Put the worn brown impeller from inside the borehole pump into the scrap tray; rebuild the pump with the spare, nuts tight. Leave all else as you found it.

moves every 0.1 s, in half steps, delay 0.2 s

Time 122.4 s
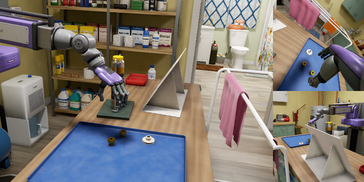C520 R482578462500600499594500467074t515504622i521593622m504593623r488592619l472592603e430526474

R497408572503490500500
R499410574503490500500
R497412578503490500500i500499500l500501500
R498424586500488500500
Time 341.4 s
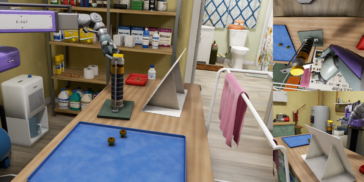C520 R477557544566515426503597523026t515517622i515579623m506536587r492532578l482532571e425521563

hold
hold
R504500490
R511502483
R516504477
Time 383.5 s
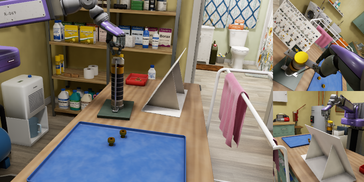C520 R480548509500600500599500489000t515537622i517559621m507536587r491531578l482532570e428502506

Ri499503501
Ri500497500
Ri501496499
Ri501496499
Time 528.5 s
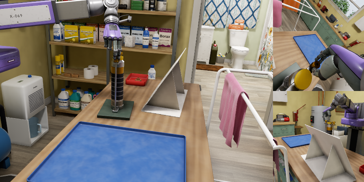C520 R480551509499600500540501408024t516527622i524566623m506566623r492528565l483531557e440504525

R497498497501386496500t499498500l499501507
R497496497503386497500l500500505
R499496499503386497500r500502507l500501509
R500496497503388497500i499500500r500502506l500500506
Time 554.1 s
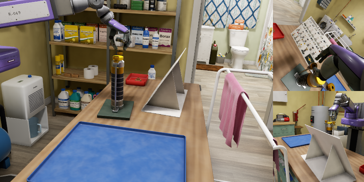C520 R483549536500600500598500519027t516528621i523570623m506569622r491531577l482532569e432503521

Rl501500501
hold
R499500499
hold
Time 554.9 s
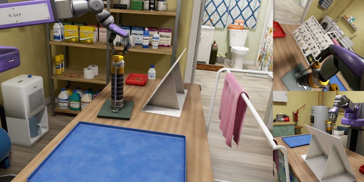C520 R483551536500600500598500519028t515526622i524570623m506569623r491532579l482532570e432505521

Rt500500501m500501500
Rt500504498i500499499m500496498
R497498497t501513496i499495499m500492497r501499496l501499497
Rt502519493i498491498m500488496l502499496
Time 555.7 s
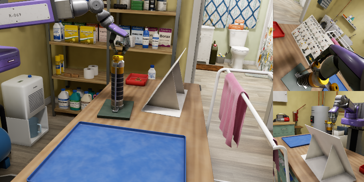C520 R483551535500600500599500513019t515530621i524564623m506565623r492530575l483531566e431505522

R499498499500548500500t504520492i498490497r500499496l501499496
R498498496500550500500m500488495r500499496l501500496
R498498496500550500500t507521492m500487495r500499496
R497498497500550500500r500499496
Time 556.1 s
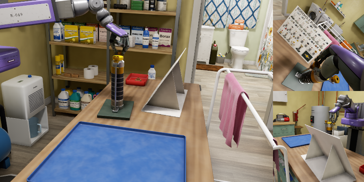C520 R483551536500600500598500480018t512531621i525563623m506564623r492529570l484530560e431505529

R497498497500552500500r500500496l500501498
R499498499499552501500
R499498499499552501500
R499498499500550500500t508521492r500500497
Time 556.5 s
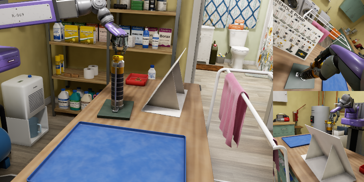C520 R483551536500600501585500447018t513531621i525563623m506564623r492529566l483531557e434505537

R497498497500542500500
R497498497500530500500
R497498497499522501500
R497498497499518501500t510521491i497490497r500500498
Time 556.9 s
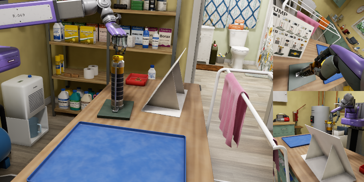C520 R483551536500600501568500426018t512531621i525563623m506564623r492529565l483531557e437505543

R499498499500496500500
hold
hold
hold
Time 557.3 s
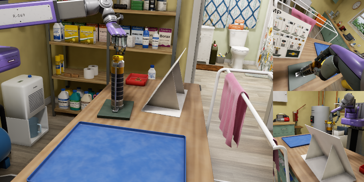C520 R483551536500600500564500423018t513531621i524564622m506564623r492529565l483531557e439505545

hold
R497498497501502499500t507515495i498492498m499491496
R497498497503502497500t502504499i500498500m500497499r500500499
Rt500499500i500501500m500501500r500500501
R497498497503500497500r499500500
Ri500501500m500501500r500500499
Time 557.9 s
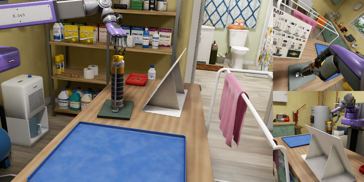C520 R483551535501600501565500424020t513530621i524565623m506565623r492529565l483531557e438505544

R499496499t500499500m500501500r500500499
R499484499t500497500i500503500m500503500
R499470499499500501500t501493500i499507500m500508500r500500503l500500502
R499454499i499507500m500507499r500499505l499500509
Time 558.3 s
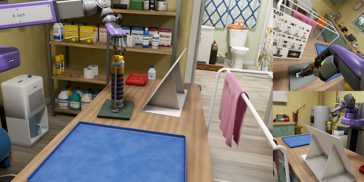C520 R483551535502600502565500424023t513528621i525566623m506566623r492529565l483531557e438505543

R499448499497500503500m500504499r499502509l499500506
R499454499t501499500i500501500r499502507l499501509
R499466499r499501504l500501506
R499480499r500502504l500501506
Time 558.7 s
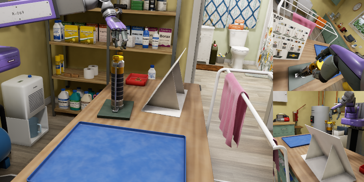C520 R483542535501600501565500424036t514522621i524574623m506573623r492529572l482531563e439496544

Rr500501503
hold
hold
Rl500501501
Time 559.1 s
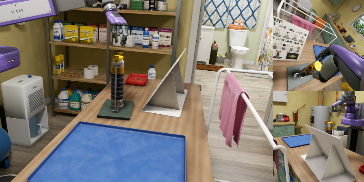C520 R483539536501600500565500424036t515522621i524573623m506573623r492531578l482532570e439494544

R498498496
hold
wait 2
R493490496500494500500t500496500i500504500m500504500
R486482495500488500500t500492500i500508500m500508500
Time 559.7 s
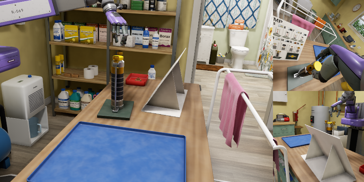C520 R483539535501600500565500424036t515522621i524573623m506573623r492531578l482533570e439494544

R477472492500480500500t500489500i500511500m500511500
R472466492500474500500t500488500i500511500m500511500
R470462491500470500500t500490500i500510499m500510500
R470460491500470500500
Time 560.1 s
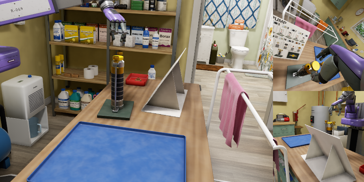C520 R479534534500600500574500433057t515512622i524584623m506584623r492531578l482533570e433491540

R470460491500470500500i500503500
R469462489500470500500
R470464491500472500500
R472464492500472500500
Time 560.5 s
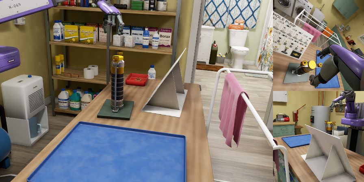C520 R473526533500600500587500451070t515506622i524590623m506590623r492531578l482533570e425485534

R476470493500478500500
R481480493500484500500
R491488495
R497494497501496501500
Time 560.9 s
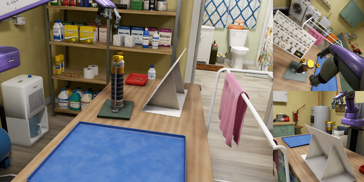C520 R468521532501600500594499465070t515505622i524590623m506590623r492531578l482533570e419481530

hold
hold
hold
hold
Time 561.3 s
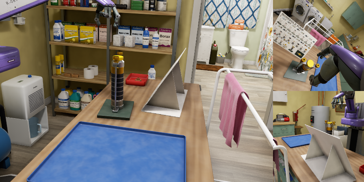C520 R468520532500600500594500467070t515505622i524590623m506590623r492531578l482533570e419480529

hold
hold
hold
hold
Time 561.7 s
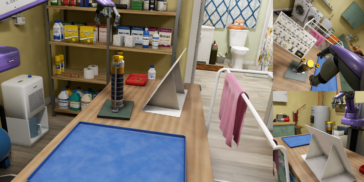C520 R468520532500600500594500467070t515505622i524590623m506590623r492531578l482533570e419480529

hold
hold
hold
hold
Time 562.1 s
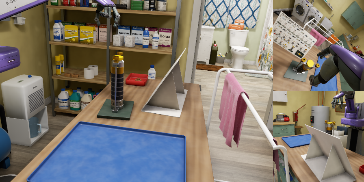C520 R468520532500600500594500467070t515505622i524590623m506590623r492531578l482533570e419480529

done
